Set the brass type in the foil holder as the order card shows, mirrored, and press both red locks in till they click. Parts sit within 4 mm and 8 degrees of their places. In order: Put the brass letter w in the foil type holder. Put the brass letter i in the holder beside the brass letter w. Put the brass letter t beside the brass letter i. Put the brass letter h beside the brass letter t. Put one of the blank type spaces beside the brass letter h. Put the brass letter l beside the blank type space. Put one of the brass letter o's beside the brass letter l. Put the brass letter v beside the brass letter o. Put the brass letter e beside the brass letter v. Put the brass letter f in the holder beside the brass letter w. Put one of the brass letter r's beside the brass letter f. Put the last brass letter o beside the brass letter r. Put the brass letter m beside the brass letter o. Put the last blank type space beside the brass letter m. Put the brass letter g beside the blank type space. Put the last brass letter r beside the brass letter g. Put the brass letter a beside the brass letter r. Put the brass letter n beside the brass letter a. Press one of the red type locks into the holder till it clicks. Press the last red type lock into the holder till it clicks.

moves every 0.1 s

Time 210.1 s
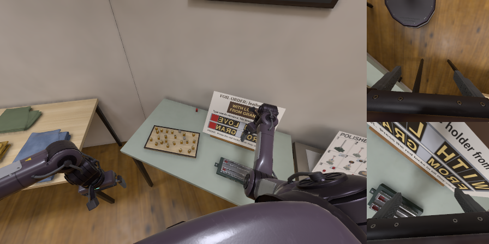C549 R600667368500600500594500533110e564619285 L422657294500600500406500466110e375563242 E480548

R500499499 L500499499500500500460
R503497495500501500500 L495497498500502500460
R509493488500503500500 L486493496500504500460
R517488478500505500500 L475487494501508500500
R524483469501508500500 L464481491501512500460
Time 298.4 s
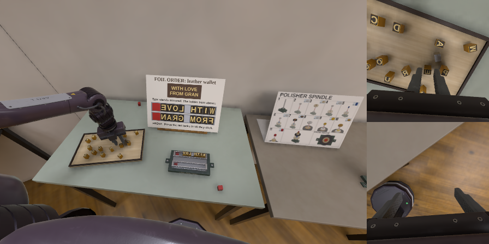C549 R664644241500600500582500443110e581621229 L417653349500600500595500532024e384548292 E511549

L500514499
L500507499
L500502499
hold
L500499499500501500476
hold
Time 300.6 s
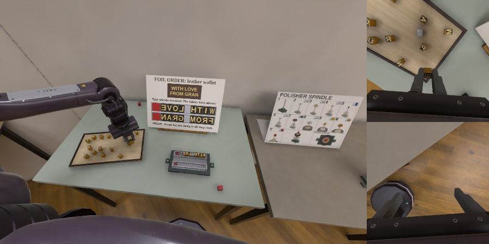C549 R664644241500600500582500443110e581622229 L439640345500600500581500559016e387545296 E511549

L556500487500476500500e525498527
L555500487500476499500e528500527
L555499488500476499500e531501527
L555499488500476499500e536502527
L555499488502476499500
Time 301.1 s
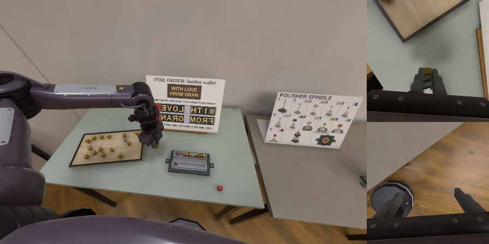C549 R664645241500600500582500443110e581622229 L469641338500600501547499588016e403545311 E511549

L555499489505477499500
L550502489506479498500
L544504491506481497500
L533506494506485497500
L522508496506490498500e522505507
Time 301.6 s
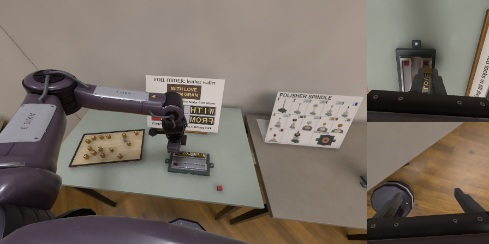C549 R664645241500600500582500443110e580622229 L493643334501599512514488598016e422550320 E511549

L510505498504495499500e513502504
L502501499e505499501
Le501500500
hold
hold
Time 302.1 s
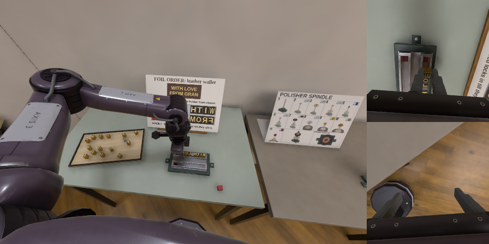C549 R664644241500600500582500443110e580622229 L495643334501599514511486598016e425549321 E511549

hold
hold
L498500499
L497500499
hold
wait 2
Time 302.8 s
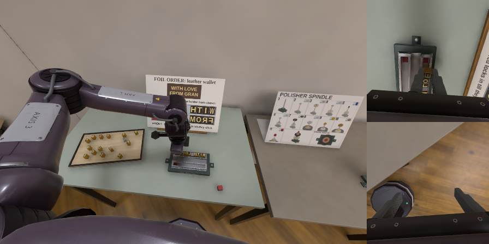C549 R664644241500600500582500443110e580621229 L495644334501599514511486598016e425549321 E511549

L500506499
L500512499
L500511499
L499506499
L499503497
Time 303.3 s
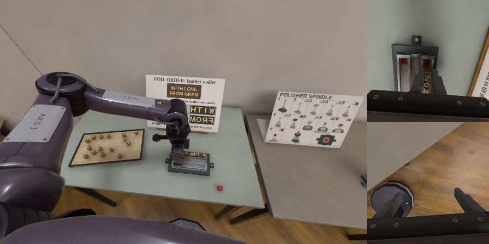C549 R664644241500600500582500443110e580621229 L495648333501599514511486598016e426552321 E511549

L499502496
L500502498496500500500
L500504499492500500500
L500505500490500501500
L501505500491500501500
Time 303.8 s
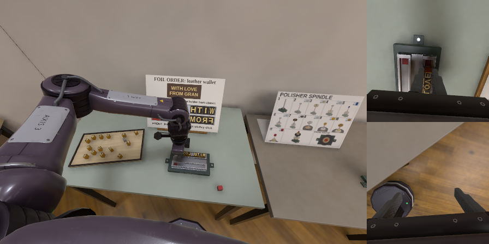C549 R664644241500600500582500443110e580621228 L496651333500600503511497599016e427553321 E511549

hold
L499500500
hold
hold
L499500500500500500510
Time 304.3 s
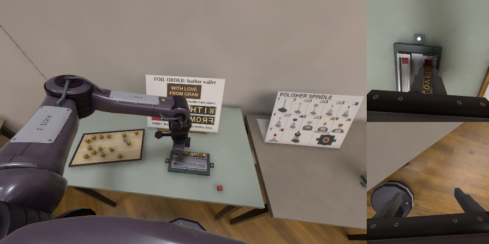C549 R664644241500600500582500443110e580621229 L496651334500600500511500599016e428554321 E511549

L499500500500500500508
hold
hold
hold
hold
L499493498
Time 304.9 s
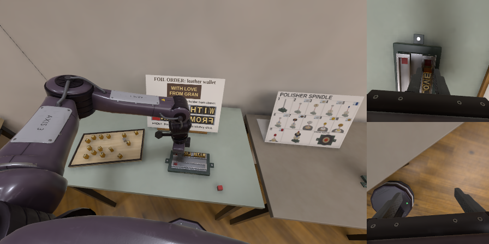C549 R664644241500600500582500443110e580621229 L496651334500600500511500599024e428554321 E511549

L499483498
L494479500e495484499
L485484502e491481497
Re501500500 L472490504e480483494
L459494506e468490489
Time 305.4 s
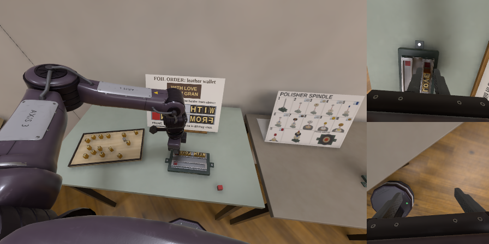C549 R664644241500600500582501443110e580621229 L489643335500600500511500599024e422546320 E511549

L448495508e460493484
L440499508500501500500
L438499510
L437501510500501500500
L438500510
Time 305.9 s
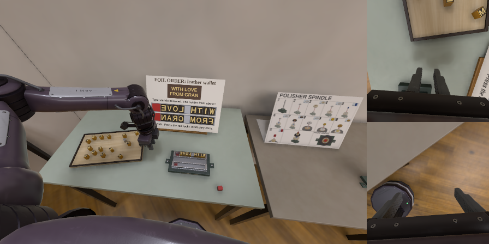C549 R664645241500600500582500443110e581622229 L459644340501600501513499599024e398546307 E511549

L438499510
L437499510e474499472
L437500509500501501500e477502473
L438499509
L437499510
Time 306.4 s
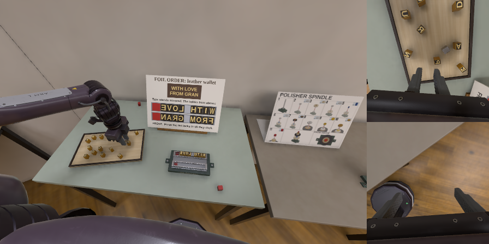C549 R664644241500600500582500443110e581621229 L424643346500600500514500599024e383547291 E511549

L438500510500501500500
L438500509
L438500509
L438499510
L441500510e502497503
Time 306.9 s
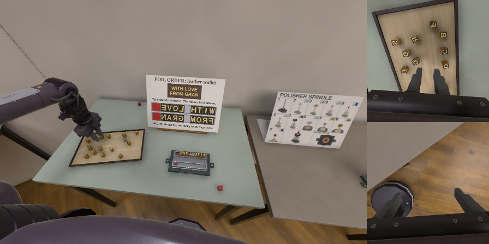C549 R664644241500600500582500443110e581621229 L390643352501600500515500599024e379549284 E511549

L446504509
L456507507501501501500
L469512504
L482511502
L493505500
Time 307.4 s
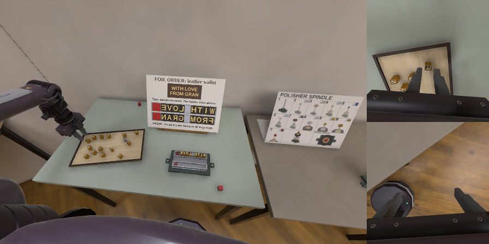C549 R664644241500600500582500443110e581621229 L369648356501600500515500599024e382550288 E511549

hold
hold
hold
hold
L502499499
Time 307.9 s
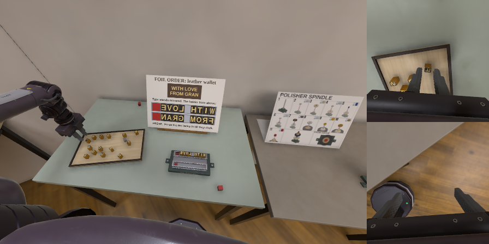C549 R664644241500600500582500443110e581621229 L368648356500600501515499599024e382550288 E511549

L503499499
hold
hold
hold
L500508499
L500516499499500500500
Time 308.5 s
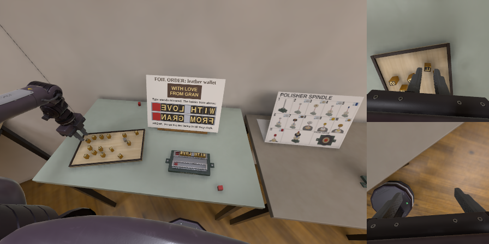C549 R664644241500600500582500443110e581622229 L369649356500600501515499599024e382550289 E511549

L500518499
L500514499
L500507499
hold
hold
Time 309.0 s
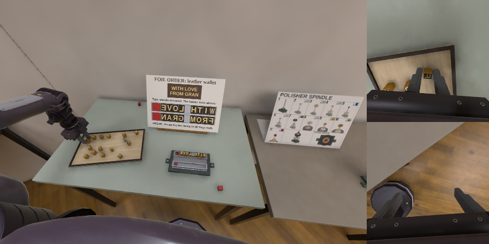C549 R664644241500600500582500443110e581621229 L369656356500600499515500599024e384552291 E511549

L500499499500500500476
hold
L501499499
hold
hold
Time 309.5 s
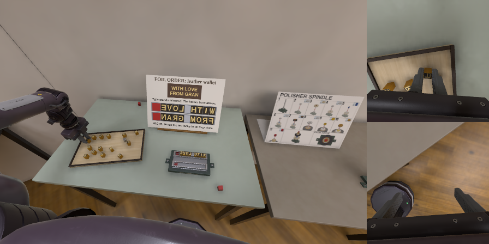C549 R664644241500600500582500443110e581621229 L369656356500600499515501599016e384552291 E511549

hold
hold
L500499499
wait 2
L500492499
L500485499
L501478499
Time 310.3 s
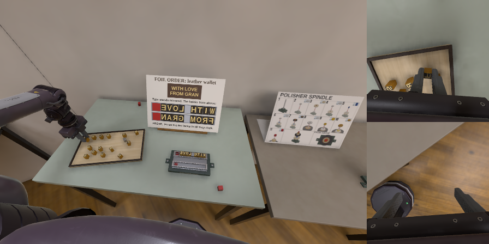C549 R664644241500600500582500443110e581621229 L369652356500600499515500599016e383551290 E511549

L503474498
L510475496
L520479494
L533485491
L545490488
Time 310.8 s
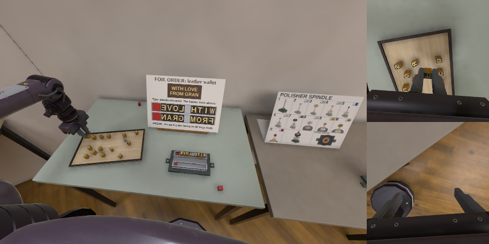C549 R664644241500600500582500443110e581621229 L380641354500600500515500599016e379549284 E511549

L555495485500499500500
L560498483
L562499483
L562499484
L562499484500500499500
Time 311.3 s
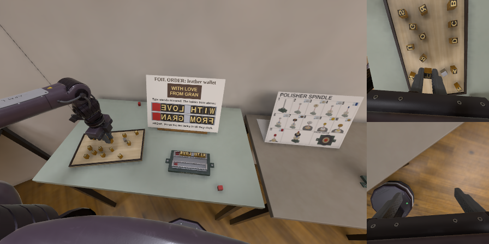C549 R664644241500600500582500443110e581621229 L413640345500600500514500599016e379549283 E511549

L562500483500499499500e510496518
L561500483e514494523
L561499484e519495528
L561499484e525497532
L561499484
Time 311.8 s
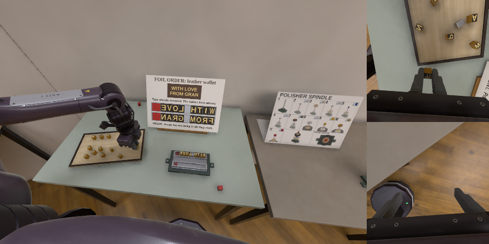C549 R664644241500600500582500443110e581622229 L447640336500600500513500599016e387547296 E511549

L560499484500499500500
L560499483
L561499483e545495534
L561499484e550489531
L560500484500499499500e554493527
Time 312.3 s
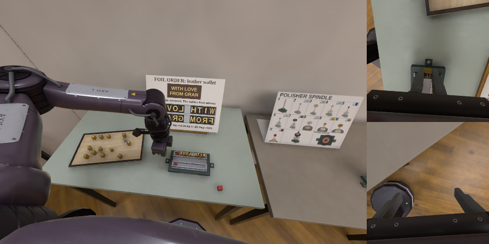C549 R664644241500600500582500443110e581621229 L480640327499600500513500599016e410544315 E511549

L559500484e554500522
L560499485503500499500e557502518
Re501501500 L559500485505500499500e561495512
L554501486506499499500e559492506
L548503488507499499500e551501502
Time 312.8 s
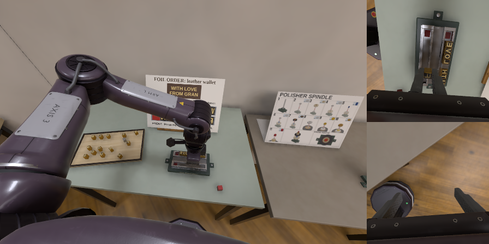C549 R664644241500600500582500443110e580621229 L512641319500600507511493599016e442543323 E511549

L537505491507500498500e541504499
L523508494506500499500
L510506498
L502501499501500499500
hold
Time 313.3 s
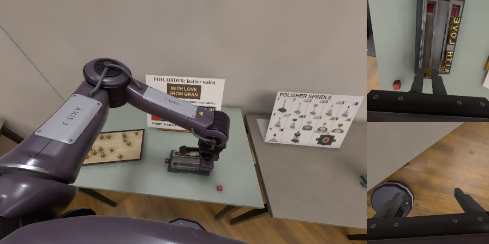C549 R664644241500600500582500443110e580622229 L521644317502599514511486598016e455545322 E511549

hold
hold
hold
L498500500
L497500500
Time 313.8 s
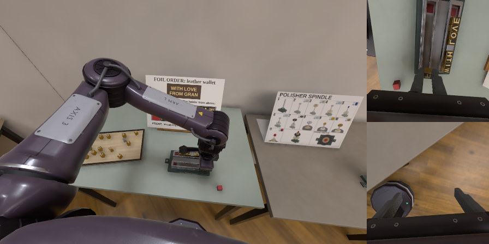C549 R664644241500600500582500443110e580622229 L521644318502599514511486598016e455545322 E511549

hold
L498499499
hold
hold
L499506499
L499512499
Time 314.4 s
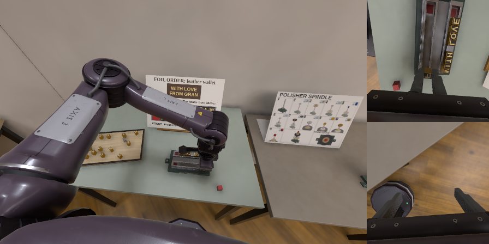C549 R664644241500600500582500443110e580622229 L521645318502599514511486598016e455545322 E511549

L499511498
L499506499
L499503498
L499502496499501500500
L500502497496501501500
